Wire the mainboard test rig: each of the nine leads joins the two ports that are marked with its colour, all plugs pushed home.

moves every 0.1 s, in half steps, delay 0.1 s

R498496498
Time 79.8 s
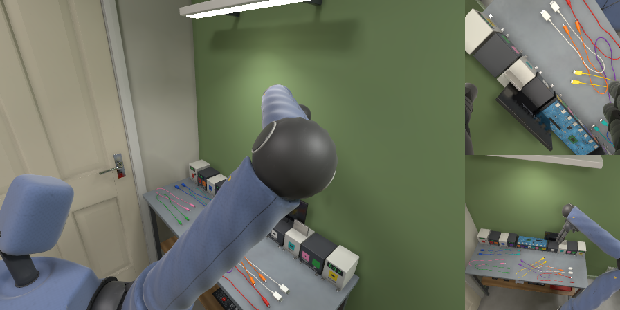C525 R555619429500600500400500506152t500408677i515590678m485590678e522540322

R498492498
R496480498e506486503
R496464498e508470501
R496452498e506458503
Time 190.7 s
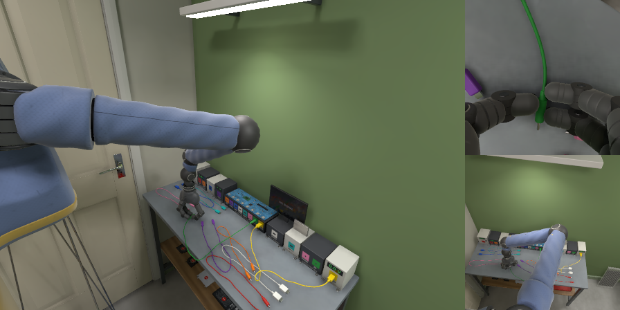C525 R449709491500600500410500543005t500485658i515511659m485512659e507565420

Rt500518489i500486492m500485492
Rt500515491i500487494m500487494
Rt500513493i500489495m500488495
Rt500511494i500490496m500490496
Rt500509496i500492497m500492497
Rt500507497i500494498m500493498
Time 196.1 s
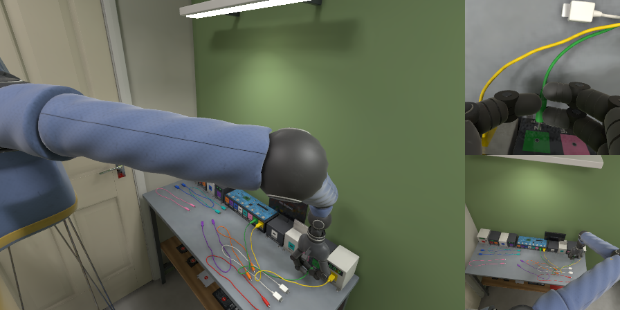C525 R577699401501600501429500571001t500487659i515510660m485511660e522546331

hold
hold
R502496504500502500500
R507496509500504500500
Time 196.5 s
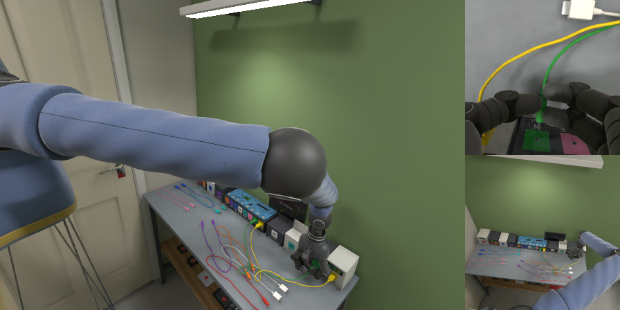C525 R577699402501600501429500571000t500487659i515510660m485511660e522546331

R509494511
R507494509
R505496507
R506496505
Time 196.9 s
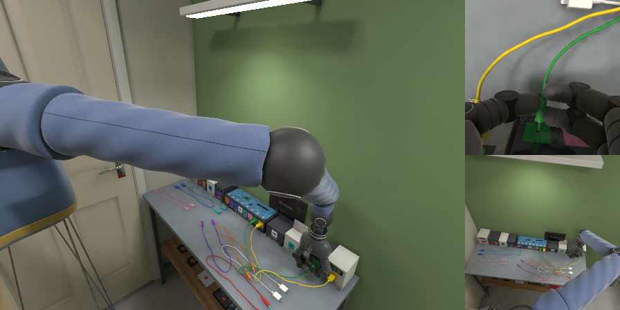C525 R579699404500600501431500572000t500487659i515510660m485511660e522547334

R506496505
R503496506
R501496506
hold
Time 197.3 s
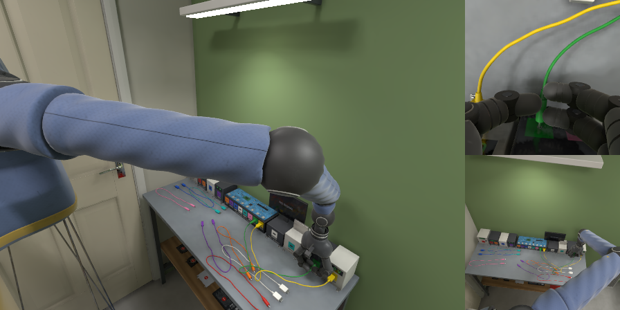C525 R580699405500600501431500572000t500488659i515510660m485511660e523547336

hold
hold
R502496504
R505494509
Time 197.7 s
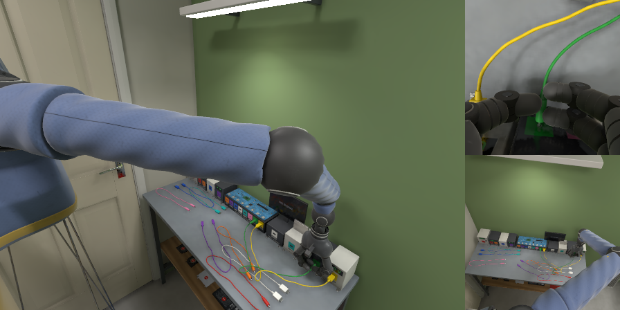C525 R581699405501600501431500572000t500488659i515510661m485511660e523547336

R509494511498500502500
R511494511
R511494513
R513496513500500500500
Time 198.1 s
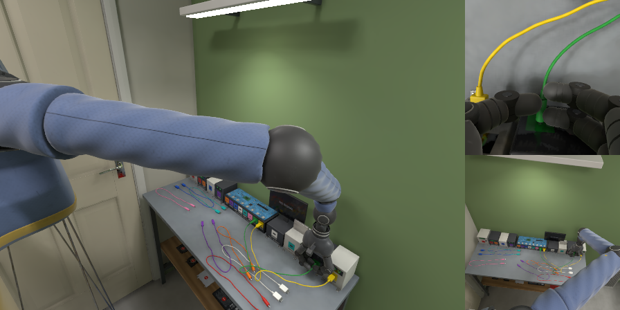C525 R582699406499600500431500572000t500488659i515510660m485511661e523548339

R511496513
R511496513500500500500
hold
hold
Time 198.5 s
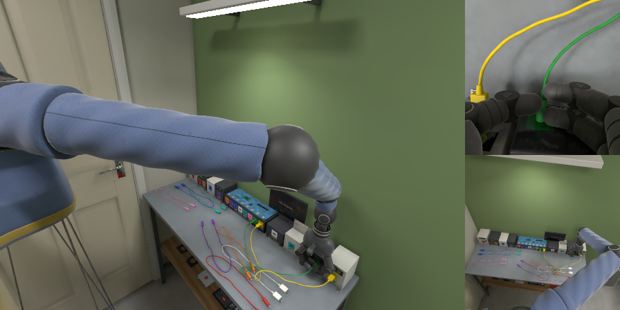C525 R582699406499600499431500572000t500488659i515510660m485511661e523548341

R511496513500502500500
R511496513500502502500
R511496513498502502500
R509496513498502502500
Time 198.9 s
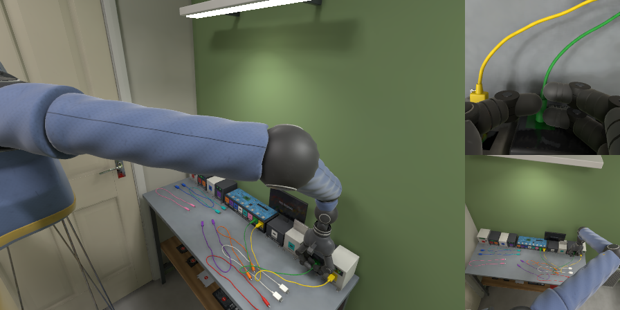C525 R582699406497600498431499573000t500488659i515510660m485511660e523548342

R509494513498502502500
R509494513498502504500
hold
hold
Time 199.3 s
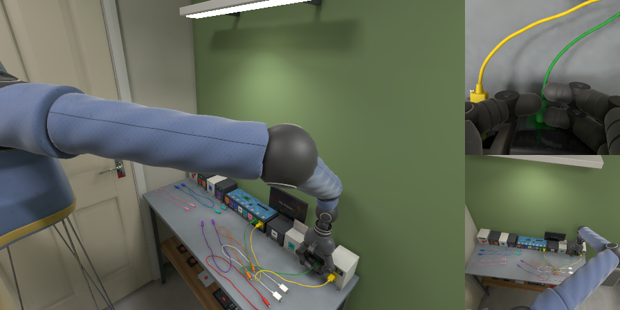C525 R582699406496600497431499572000t500488659i515510661m485511660e524549344

R503496506500502500500
R500496502i500482489m500481489
R498496502t500515489i500487492m500486492
Rt500503496i500498497m500497497
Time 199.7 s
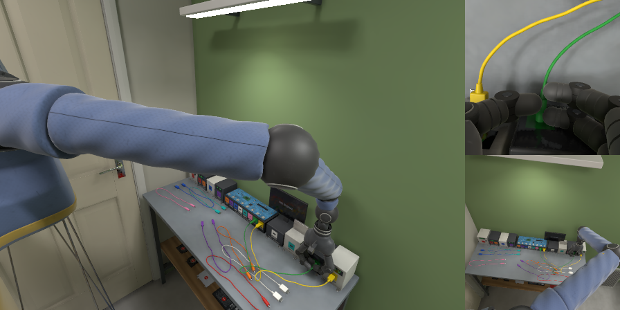C525 R582699406496600497431499572000t500488659i515510661m485511660e524548343

Rt500495499i500506499m500505499
Rt500494500i500508500m500506500
Rt500494501i500508501m500507501
Rt500497501i500504501m500506501
